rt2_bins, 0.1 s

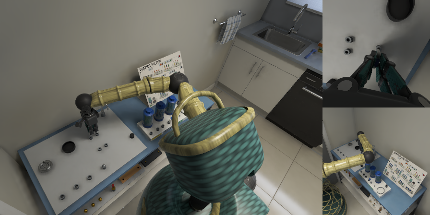R 682 184 81, 0 0 -100, 96 28 0, 11. Camera -1 203 986, 56 -39 -73, -46 -88 11

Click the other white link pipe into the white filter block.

0 121 119 139 128 128 128 254
